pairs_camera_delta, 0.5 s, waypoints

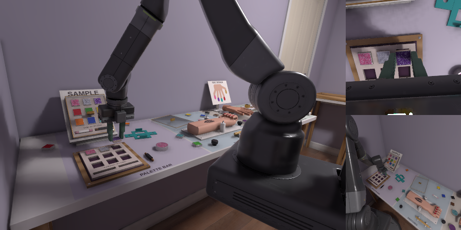R -206 77 668, -15 90 40, 80 -13 58, 29. Base. Camera 318, 5 -96 -27

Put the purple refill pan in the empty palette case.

position x=-1 y=+14 z=-3 rotation rx=-0.2 ry=+0.0 rz=+0.1 grip=-6 | base forward=+0 left=+0 turn_left=+0.0
